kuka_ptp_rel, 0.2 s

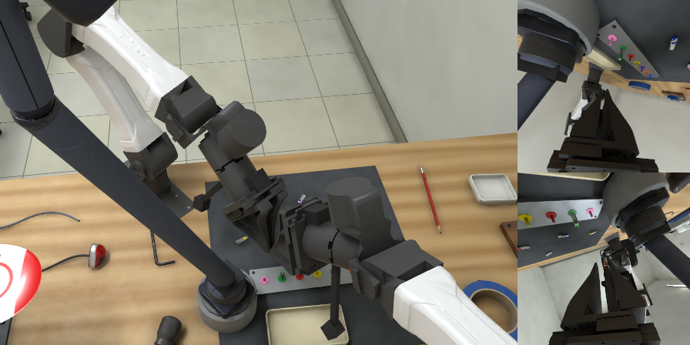R joints 73 -43 150 17 73 5, 88 -34 112, -4 84 -54, -97 10 23, 21. L joints 80 -31 146 10 80 -1, 85 -4 104, -3 -83 -56, 100 3 -9, 7. Camera -226 -295 780, 46 46 -76, 73 -69 2

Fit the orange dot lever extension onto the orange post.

R: PTP_REL {A1 0.00, A2 0.33, A3 0.00, A4 -0.15, A5 0.00, A6 0.00}
L: GRIP(1.9)
